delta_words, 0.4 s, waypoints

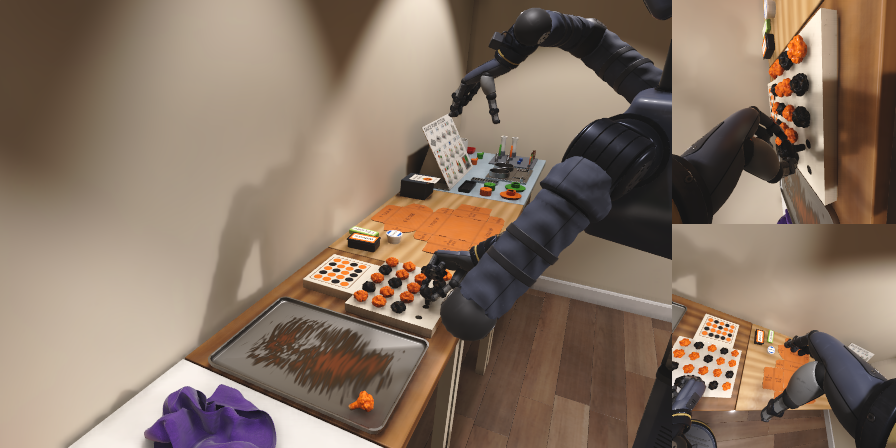R 330 197 1118, 0 100 0, -66 0 75, 96, tips 15 -12 123, 21 106 124, 4 106 125, -13 107 122, -28 104 102. L 234 601 982, -67 68 -29, 41 0 -91, 19, tips 15 -23 124, 15 -69 125, 6 -45 63, -10 -43 56, -22 -42 51. Base. Camera 673, 0 40 92, 100 -1 0

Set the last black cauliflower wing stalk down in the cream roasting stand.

R right 0 L left 1 down 7 away 1 tipaway 1 cw 1 close 16t501491498i501508498m500500500r500500500l501501501 B500500500
